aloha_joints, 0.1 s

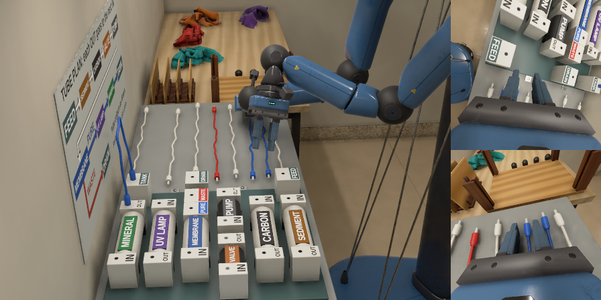R joints 11 4 84 -59 -99 -83, 379 -469 23, -33 -80 -50, -93 38 0, 29. L joints -39 26 88 -32 -110 -74, 540 -9 132, 32 39 -87, 94 -23 24, 29. Torso joints 726. Base. Camera 1103 1200 848, -31 -82 -48, -93 37 -3
[-0.674, 0.452, 1.541, -0.562, -1.925, -1.297, 0.31, 0.198, 0.071, 1.473, -1.035, -1.721, -1.454, 0.31, 0.726, 0.000, 0.000, 0.000]

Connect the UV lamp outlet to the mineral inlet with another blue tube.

[-0.674, 0.453, 1.540, -0.562, -1.925, -1.297, 0.31, 0.205, 0.070, 1.463, -1.034, -1.707, -1.448, 0.31, 0.726, 0.000, 0.000, 0.000]
